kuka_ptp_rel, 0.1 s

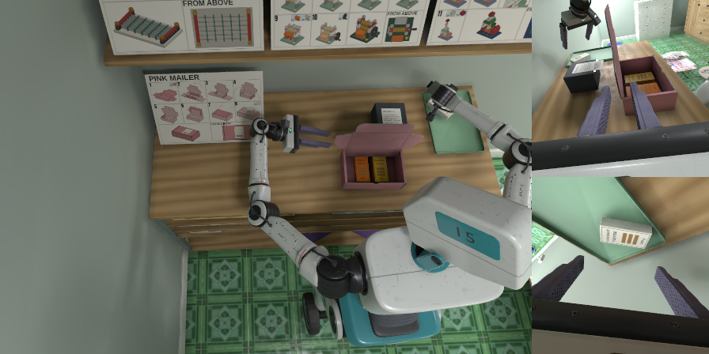R joints 93 31 -103 65 -124 81 -87, 685 -379 918, 39 -53 -75, 80 59 -1, 123. L joints 57 34 -40 55 -57 92 -85, 547 137 954, -13 -94 -31, -99 14 0, 34. Torso joints 322. Base. Camera -40 438 2203, 35 -5 -93, -13 -99 0

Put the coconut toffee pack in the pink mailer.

R: PTP_REL {A1 -0.05, A2 -0.13, A3 -0.01, A4 -0.25, A5 0.04, A6 -0.07, A7 -0.10}
L: PTP_REL {A1 0.09, A2 -0.11, A3 -0.04, A4 -0.28, A5 -0.03, A6 0.08, A7 -0.09}
